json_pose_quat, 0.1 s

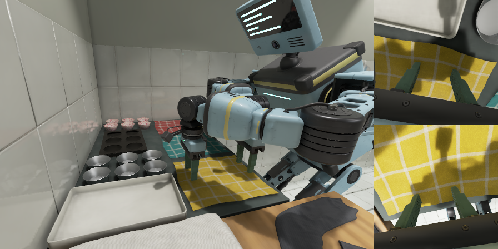R 387 169 39, 1 0 -100, 8 -100 0, 57. L 584 179 39, 0 0 -100, 8 -100 0, 57. Base. Camera 704 669 357, -19 -93 -30, -98 20 3
{"right": {"position": [0.387, 0.169, 0.039], "rotation": [0.002, 0.999, 0.041, 0.004], "gripper": 0.057}, "left": {"position": [0.584, 0.179, 0.039], "rotation": [0.001, -0.999, -0.040, -0.002], "gripper": 0.057}, "base": [0.000, 0.000, 0.000]}

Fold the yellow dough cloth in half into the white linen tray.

{"right": {"rotation": [0.001, 0.999, 0.039, 0.004], "gripper": 0.054}, "left": {"rotation": [-0.003, -0.999, -0.038, -0.002], "gripper": 0.054}}
